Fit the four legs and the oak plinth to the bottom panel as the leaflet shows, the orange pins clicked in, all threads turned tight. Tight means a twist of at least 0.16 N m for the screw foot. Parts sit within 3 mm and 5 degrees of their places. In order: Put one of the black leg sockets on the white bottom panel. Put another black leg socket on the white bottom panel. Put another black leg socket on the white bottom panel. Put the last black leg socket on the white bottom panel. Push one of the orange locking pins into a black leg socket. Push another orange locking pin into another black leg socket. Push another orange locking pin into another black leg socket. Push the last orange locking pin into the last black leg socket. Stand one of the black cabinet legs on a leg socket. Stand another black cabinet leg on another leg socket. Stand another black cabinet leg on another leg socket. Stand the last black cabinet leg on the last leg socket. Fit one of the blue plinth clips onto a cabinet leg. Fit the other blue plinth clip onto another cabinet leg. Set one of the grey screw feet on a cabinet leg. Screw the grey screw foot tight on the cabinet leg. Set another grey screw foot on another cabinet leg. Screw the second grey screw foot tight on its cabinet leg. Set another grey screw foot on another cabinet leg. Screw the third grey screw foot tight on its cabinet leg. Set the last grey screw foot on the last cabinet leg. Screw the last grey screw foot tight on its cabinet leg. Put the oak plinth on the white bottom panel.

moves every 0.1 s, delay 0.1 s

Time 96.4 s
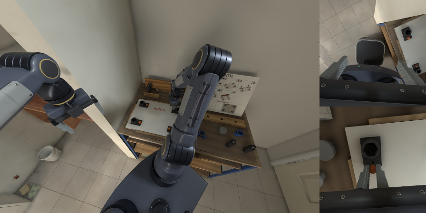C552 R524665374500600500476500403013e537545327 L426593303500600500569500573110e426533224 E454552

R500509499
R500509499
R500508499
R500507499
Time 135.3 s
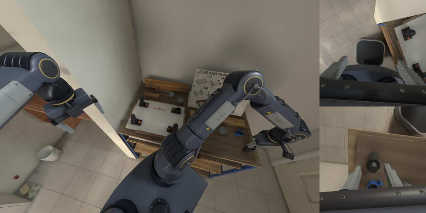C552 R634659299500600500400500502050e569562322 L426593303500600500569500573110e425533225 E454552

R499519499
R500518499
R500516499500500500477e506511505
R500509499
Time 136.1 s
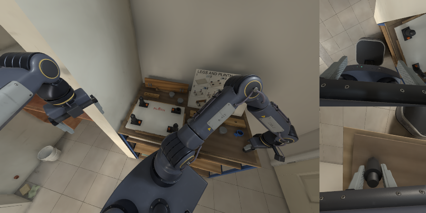C552 R633669299500600500400500499032e573567324 L426593303500600500569500573110e425533225 E454552

hold
hold
R500488499500500500493
R498479501
R488479509
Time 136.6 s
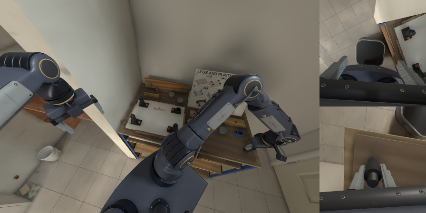C552 R633665299500600500400500499032e572566323 L426593303500600500569500573110e425533225 E454552

R477484518500501500500
R467489527
R460492533500501500500
R456493536500501500504
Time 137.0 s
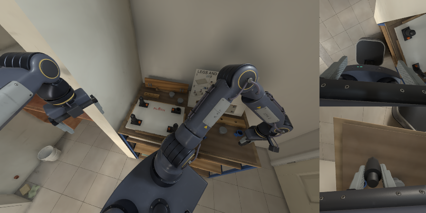C552 R622659308500600500400500500032e562558325 L426593303500600500569500573110e425533225 E454552

R457493535
R456493536500501501500
R457494535
R458494535
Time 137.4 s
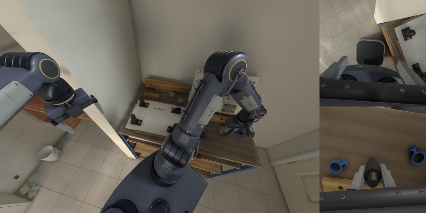C552 R601657326500600500400500502032e544545322 L426593303500600500569500573110e426533225 E454552

R457494536501501500500
R456495536
R457496535500501500500
R458497535500501501500
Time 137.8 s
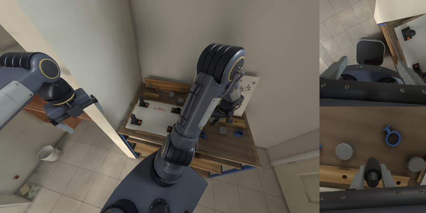C552 R585655340501600500400501503032e537539316 L426593303500600500569500573110e426533225 E454552

R458497536
R458497536501501500500
R458497536501502500500
R457497536
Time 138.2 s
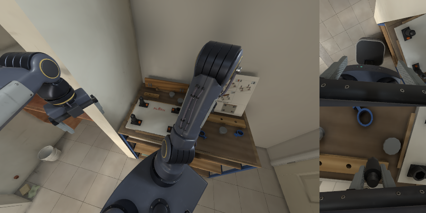C552 R566654357501600501400501504032e534538314 L426593303500600500569500573110e426533225 E454552

R457498536
R458498535e485505517
R460498532500501501500
R469497525
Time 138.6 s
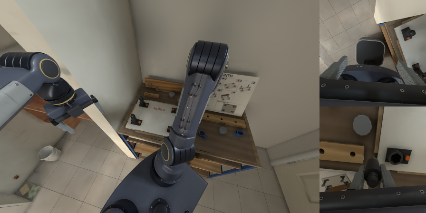C552 R548654373500600500400500505032e529539319 L426593303500600500569500573110e426533225 E454552

R479498516
R489498508
hold
R500499499
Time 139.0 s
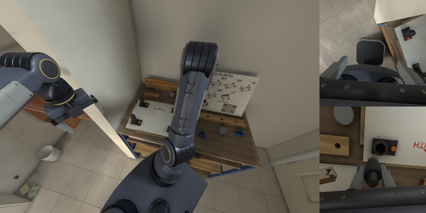C552 R540653379500600500400500506032e525541324 L426593303500600500569500573110e426533224 E454552

hold
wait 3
R501499497
hold
hold
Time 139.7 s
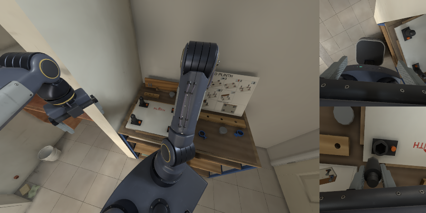C552 R540653379500600500400500506032e525541324 L426593303500600500569500573110e426533224 E454552

hold
R493499493
R487500486
R485501483500501499500
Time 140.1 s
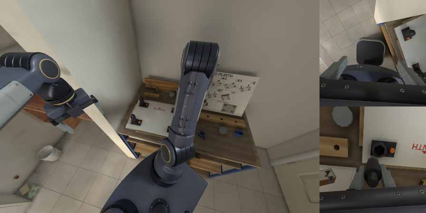C552 R538653377500600501400500506032e525540323 L426593303500600500569500573110e426533224 E454552

R486502484
R491506491
R496509495
R499510498
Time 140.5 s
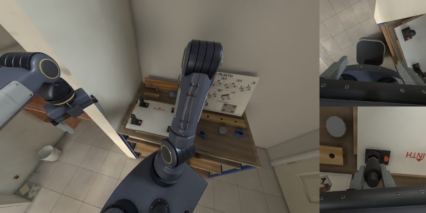C552 R534656372501600500400501507032e525539320 L426593303500600500569500573110e426533225 E454552

R500509499
R501509499
R500509498
R500508498
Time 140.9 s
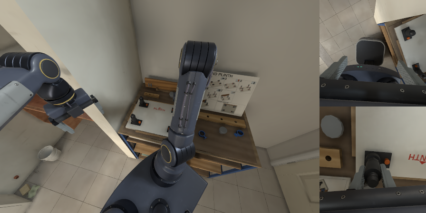C552 R534661372501600500400501507032e524541324 L426593303500600500569500573110e426533224 E454552

R500508499
hold
hold
R500500499500500500518
hold
